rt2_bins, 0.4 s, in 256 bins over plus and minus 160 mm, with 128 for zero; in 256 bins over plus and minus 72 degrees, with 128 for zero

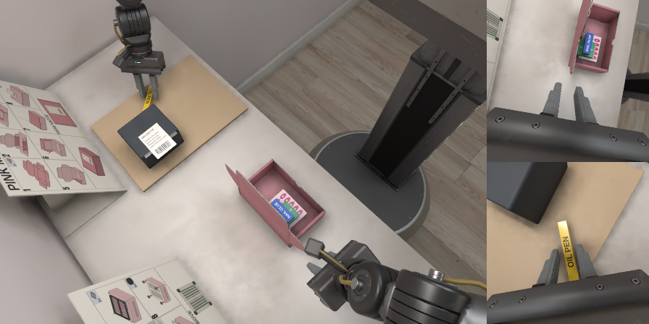R 513 -552 33, 32 27 -91, 65 -76 0, 29. L 525 101 156, -1 -42 -91, -100 1 0, 23. Base. Camera 658 107 864, -22 -34 -91, -74 67 -7

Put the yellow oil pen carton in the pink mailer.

0 128 128 126 128 128 128 195 128 128 128 128 128 128 202 128 128 128
